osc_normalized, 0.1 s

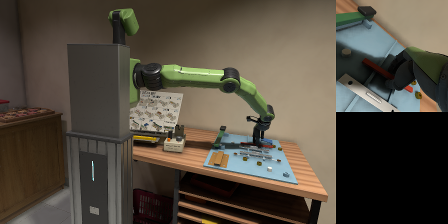R 364 -686 851, 0 -2 -100, 100 2 0, 26, tips 15 26 124, 23 67 125, 6 67 125, -10 40 66. Base. Camera -850 -520 1235, 94 28 -20, 29 -96 4

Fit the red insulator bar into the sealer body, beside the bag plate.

[0.000, 0.000, 0.000, 0.000, 0.000, 0.000, 0.50, -0.001, 0.010, 0.000, 0.000, -0.013, 0.000, 0.000, -0.016, 0.000, 0.000, 0.000, 0.000, 0.000, 0.000, 0.000]
